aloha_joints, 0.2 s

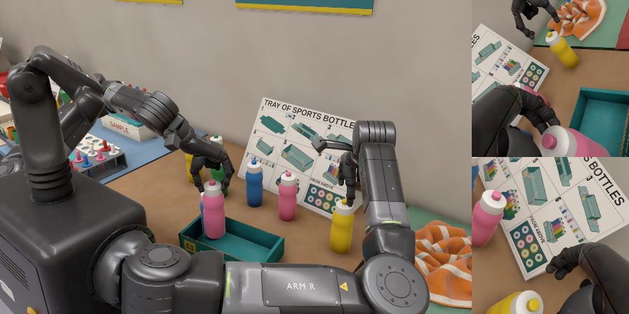R joints 81 53 -54 88 80 -78 -1, 575 -290 187, 0 0 -100, 86 51 0, 73, tips 15 3 125, 23 91 126, 6 91 126, -10 41 66, -21 39 60. L joints 113 24 -82 123 79 -77 65, 362 -38 224, 0 1 -100, -79 62 1, 35, tips 15 -20 124, 24 -70 125, 6 -69 125, -10 -43 56, -22 -42 51. Torso joints 241. Base. Camera -174 -550 699, 68 56 -48, 61 -79 -4
[1.964, 0.423, -1.424, 2.150, 1.376, -1.352, 1.138, 0.36, 0.015, -0.020, 0.124, 0.024, -0.070, 0.125, 0.006, -0.069, 0.125, -0.010, -0.043, 0.056, -0.022, -0.042, 0.051, 1.421, 0.924, -0.937, 1.534, 1.402, -1.357, -0.010, 0.76, 0.015, 0.003, 0.125, 0.023, 0.091, 0.126, 0.006, 0.091, 0.126, -0.010, 0.041, 0.066, -0.021, 0.039, 0.060, 0.241, 0.000, 0.000, 0.000]

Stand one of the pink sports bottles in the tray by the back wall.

[1.922, 0.433, -1.447, 2.021, 1.361, -1.291, 0.984, 0.20, 0.016, -0.043, 0.118, 0.023, -0.058, 0.122, 0.006, -0.057, 0.121, -0.010, -0.043, 0.056, -0.021, -0.041, 0.051, 1.422, 0.923, -0.937, 1.535, 1.402, -1.357, -0.009, 0.76, 0.015, 0.003, 0.125, 0.023, 0.091, 0.126, 0.006, 0.091, 0.125, -0.010, 0.041, 0.065, -0.021, 0.039, 0.059, 0.241, 0.000, 0.000, 0.000]
